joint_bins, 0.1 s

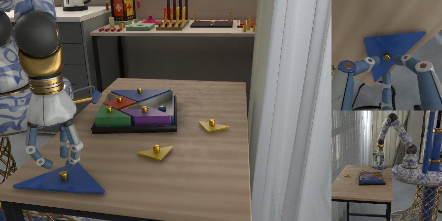R joints 11 31 -33 121 30 36 12, 359 -243 62, 0 0 -100, 22 -98 0, 31, tips 0 -23 146, 20 12 147, -20 12 146. Torso joints 487. Base. Camera 698 -759 409, -20 90 -40, 98 20 -3

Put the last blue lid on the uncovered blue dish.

129 129 129 128 129 127 127 53 128 130 128 126 127 128 130 127 128 128 128 128 128
